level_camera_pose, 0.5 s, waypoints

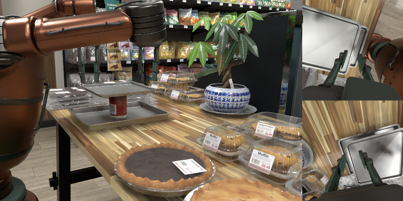R -11 141 1115, -1 100 2, -87 0 -50, 49. L -235 141 1073, 3 100 -4, -87 0 -50, 40. Camera 319, 0 21 98, 100 -1 0
R497535529499600502413500450049 L441535518503600496413500450040

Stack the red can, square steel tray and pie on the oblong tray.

R504539494495600507414499449066 L450536500511598483415500448044
